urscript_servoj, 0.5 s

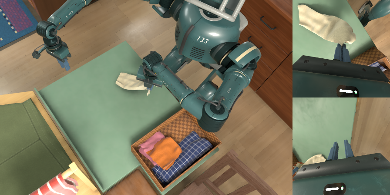R joints 99 40 -100 59 -68 85 4, 587 -281 100, 0 26 -97, 25 -93 -25, 20. L joints 109 22 -98 115 106 -82 -56, 345 28 108, -1 0 -100, -55 83 0, 2. Torso joints 246. Base. Camera 734 437 1212, -28 -31 -91, -79 61 4
servoj([1.7292, 0.6990, -1.7407, 1.0384, -1.1834, 1.4917, 0.0639]) # right
rq_move(208) # right
servoj([1.8978, 0.3822, -1.7168, 2.0054, 1.8470, -1.4254, -0.9733]) # left
rq_move(250) # left
set_torso([0.246])
set_base([0.000, 0.000, 0.0000])

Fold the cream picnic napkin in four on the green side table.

servoj([1.7289, 0.6994, -1.7409, 1.0395, -1.1839, 1.4909, 0.0643]) # right
servoj([1.9406, 0.3979, -1.7306, 2.0778, 1.8757, -1.3948, -0.7286]) # left
rq_move(255) # left
